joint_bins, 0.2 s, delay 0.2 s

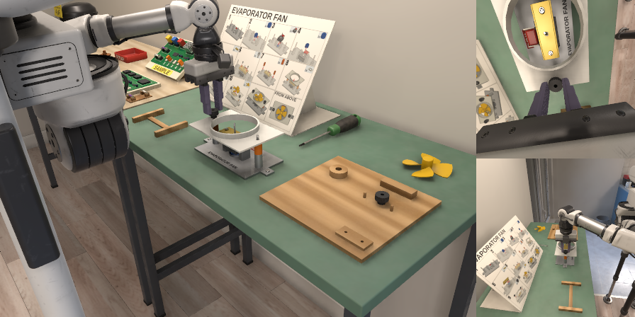R joints -92 98 76 122 75 97 51, 581 194 94, 0 0 -100, -99 -11 0, 24. Torso joints 584. Base. Camera 96 -648 483, 48 73 -48, 82 -57 -6

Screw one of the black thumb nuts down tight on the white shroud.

129 127 127 128 129 130 212 35 128 128 128 128
